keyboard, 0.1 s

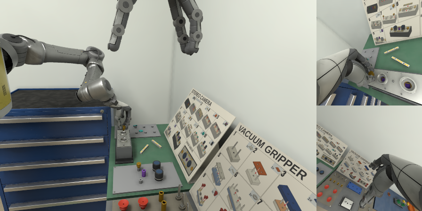R -10 11 341, 0 100 0, 98 0 19, 104, tips 9 -10 133, 25 112 135, 7 113 135, -11 113 131. L -154 416 884, 0 100 0, -63 0 -78, 7, tips 16 -37 135, 26 -62 136, 6 -58 134, -12 -47 60. Base. Camera 509, 1 32 95, 100 -4 0

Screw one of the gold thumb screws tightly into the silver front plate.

L> x7
